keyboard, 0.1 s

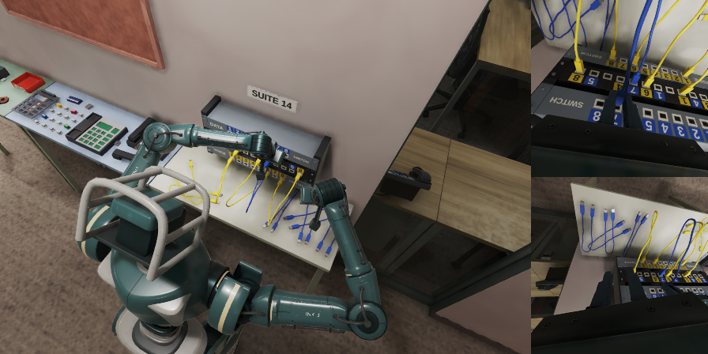R 188 821 509, 2 90 44, -100 0 5, 26. L 62 871 714, 23 86 46, -89 0 45, 14. Base. Camera 1929, 3 81 59, 100 -4 0

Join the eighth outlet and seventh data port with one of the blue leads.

L> d1 f1 w4 q1 x14
